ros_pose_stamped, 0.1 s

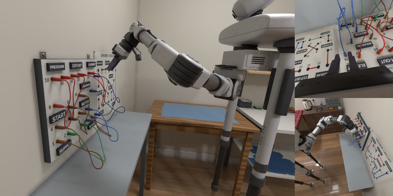R 807 -55 1186, 59 -7 -81, 13 99 1, 26. Base. Camera 615 773 1247, 0 -97 -24, -100 -1 6
pose: {position: {x: 0.8071, y: -0.0550, z: 1.1857}, orientation: {x: 0.062, y: 0.949, z: -0.016, w: 0.310}}
gripper: {position: 0.0256}
base: {forward: 0.0000, left: 0.0000, turn_left: 0.000}

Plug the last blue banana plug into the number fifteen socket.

pose: {position: {x: 0.7638, y: -0.0185, z: 1.1968}, orientation: {x: 0.034, y: 0.948, z: -0.006, w: 0.317}}
base: {forward: -0.0001, left: 0.0000, turn_left: 0.000}
